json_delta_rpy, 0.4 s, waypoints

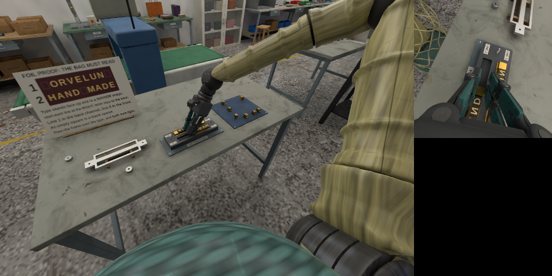R 640 -145 68, -11 49 -87, 98 21 -1, 19. Base. Camera 126 -29 542, 65 -25 -72, -36 -93 0

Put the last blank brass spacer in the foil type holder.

{"arm": {"position": {"x": 0.7, "y": -2.6, "z": -6.1}, "rotation": {"roll": 0.0, "pitch": -0.1, "yaw": 0.0}, "grip": 0.00}}
